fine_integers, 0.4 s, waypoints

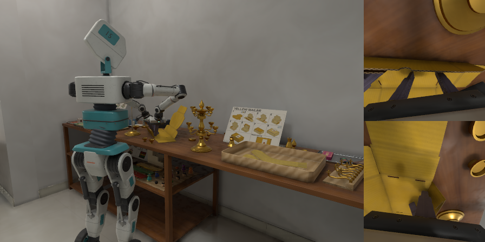R 520 -120 28, 33 34 -88, -63 77 6, 0. L 631 -66 19, 38 -29 -88, 61 79 0, 69. Base. Camera -1238 -995 483, 93 33 -17, 34 -94 0
51967,-11966,2823,-8874,25370,2969,0,63105,-6648,1888,8629,25183,-2205,6930,0,0,0

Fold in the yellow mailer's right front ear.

52204,-11835,2680,-8846,25336,3024,0,63101,-6504,617,8669,25261,-2164,6932,-5,11,1
